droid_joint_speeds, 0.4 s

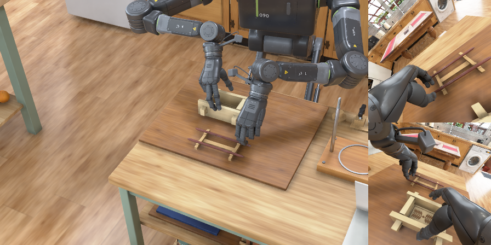R joints 89 49 -82 130 45 -75 101, 479 -95 79, 6 37 -93, 99 -17 0, 96, tips 15 -10 124, 24 103 125, 7 104 125, -10 41 66, -22 39 60. L joints 81 16 -66 83 41 -80 48, 633 19 61, 0 0 -100, -98 18 -1, 18, tips 15 -30 124, 24 -63 126, 6 -64 125, -10 -40 66, -21 -39 59. Torso joints 171. Base. Camera 1876 313 1251, -70 -28 -66, -32 95 -6

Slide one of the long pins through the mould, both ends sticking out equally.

[-0.05, -0.04, -0.02, -0.02, -0.07, 0.01, 0.02, 0.00, 0.000, 0.000, 0.000, 0.000, 0.000, 0.000, 0.000, 0.000, 0.000, 0.000, 0.000, 0.000, 0.000, 0.000, 0.000, 0.00, 0.00, 0.00, 0.00, 0.00, 0.00, 0.00, 0.81, 0.000, 0.000, 0.000, 0.000, 0.000, 0.000, 0.000, 0.000, 0.000, 0.000, 0.000, 0.000, 0.000, 0.000, 0.000, 0.000, 0.000, 0.000, 0.000]
